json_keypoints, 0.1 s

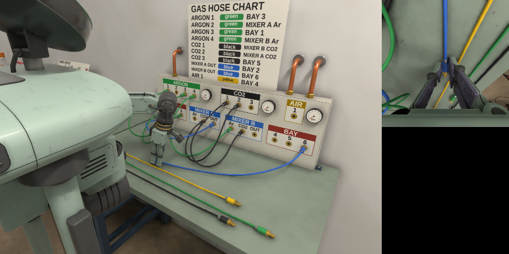R 549 129 23, -7 21 -97, -96 -30 1, 15. Base. Camera -8 -458 519, 73 55 -41, 60 -80 -1
{"arm": {"points": [557.1, 103.2, 139.8, 565.1, 133.8, 22.7, 532.0, 123.6, 22.9]}, "base": [0.0, 0.0, 0.000]}

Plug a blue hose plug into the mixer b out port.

{"arm": {"points": [553.3, 91.2, 184.4, 558.8, 119.9, 67.5, 539.1, 116.3, 67.5]}, "base": [0.1, 0.0, 0.000]}
